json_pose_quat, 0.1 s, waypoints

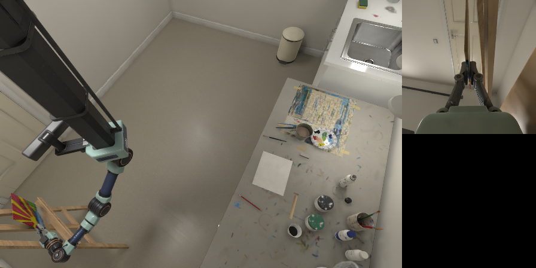R 570 231 125, 63 -78 2, 78 63 -5, 3. Base. Camera -417 605 1451, -4 -49 -87, -97 21 -7
{"arm": {"position": [0.570, 0.231, 0.125], "rotation": [0.636, 0.287, 0.639, -0.324], "gripper": 0.003}, "base": [0.000, 0.000, 0.000]}

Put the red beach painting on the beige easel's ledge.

{"arm": {"position": [0.561, 0.243, 0.106], "rotation": [0.596, 0.306, 0.676, -0.308], "gripper": 0.000}}
